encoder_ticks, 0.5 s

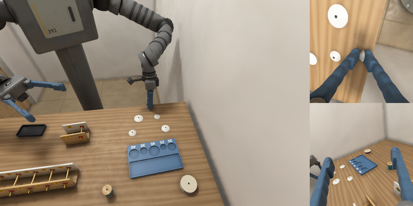R joints -3 64 -17 141 11 -25 -118, 489 -178 263, 82 57 -7, 57 -82 -4, 124. L joints 54 49 -69 110 -149 96 -90, 517 213 22, 20 -10 -97, -87 45 -22, 9. Camera 975 -108 644, -54 41 -74, 59 81 2
2018,2777,1856,3658,2173,1766,704,124,2663,2607,1266,3299,354,3135,1029,9

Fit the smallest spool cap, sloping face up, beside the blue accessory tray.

2017,2777,1856,3658,2173,1766,704,124,2755,2493,1256,3128,379,3152,963,6
